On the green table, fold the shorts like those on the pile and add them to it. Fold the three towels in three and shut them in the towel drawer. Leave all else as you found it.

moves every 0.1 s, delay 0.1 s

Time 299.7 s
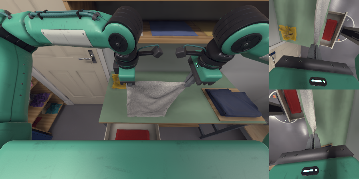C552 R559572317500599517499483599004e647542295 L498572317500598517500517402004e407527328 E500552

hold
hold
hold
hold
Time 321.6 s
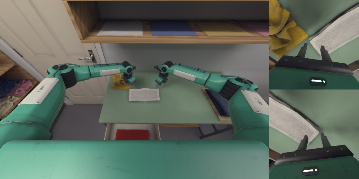C552 R555657383489599500573508568046e623582315 L494657383511599500573492432049e415576331 E500552

R499501491497517503500 L499502490497483497500
R499502491497518503500 L499502490497483498500
R499503490497517502500 L499503490497483498500
R499503490497517502500e504502496 L499503491497483497500
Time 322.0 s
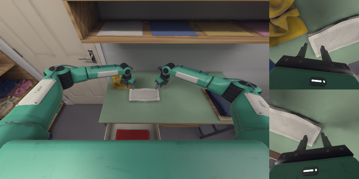C552 R555658380484599499587514546049e625584312 L494658379515599499588486454049e411577330 E500552

R499503490497517503500e504502496 L499504490497483497500
R500504490497517503500 L499505490497483497500
R500505490497517503500 L500505489497483497500
R499506490497517502500 L499505490498483497500
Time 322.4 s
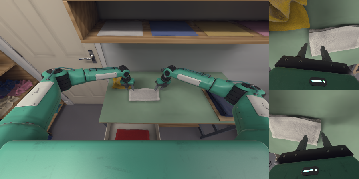C552 R555660376481598499596519522049e628585310 L494660376519598499596481478049e408579328 E500552

R499506491498516502500 L499505491498484498500e495504497
R499503493499510502500 L499503494498490499500e497501498
L500500497e501501500
Le502501500
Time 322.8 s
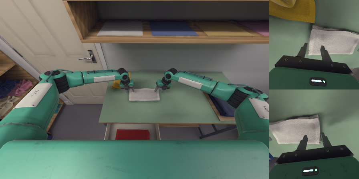C552 R555663373477597500597523501049e631587307 L494662373522598500598478500049e405581327 E500552

L499500499500500500500
hold
hold
R501512498 L502512497
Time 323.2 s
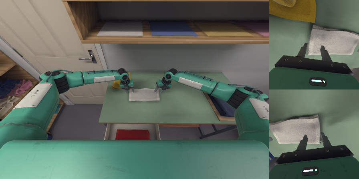C552 R555663373477597500597523500049e631587307 L494663373522598500598478500049e405581326 E500552

R501524498 L503524497
R501524498 L502524497
R500515499 L500515499
R500510498 L499510499
